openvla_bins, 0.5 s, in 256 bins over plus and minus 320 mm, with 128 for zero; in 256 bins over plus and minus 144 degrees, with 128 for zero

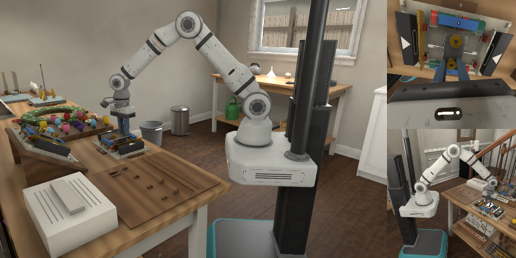R -312 11 1174, -1 94 33, -84 -19 51, 23. Base. Camera 459, 0 -94 -33

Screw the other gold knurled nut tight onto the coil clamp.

128 128 128 128 166 141 87 128 128 128
